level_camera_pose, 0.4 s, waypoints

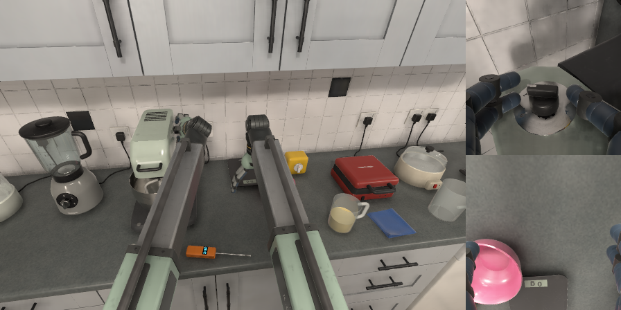R 74 581 650, 0 100 0, -99 0 -13, 126, tips 0 -75 146, 12 74 147, -12 74 147. L -212 457 842, -45 44 78, -8 85 -53, 46, tips 0 32 145, 12 -31 146, -12 -31 147. Camera 747, 0 57 82, 100 0 0
R518645412500600500401500487126t500500500i500500500m500500500 L447614460455544578492585447046t500500500i500500500m500500500

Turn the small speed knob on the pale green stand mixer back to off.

L447615461455544578492585447046
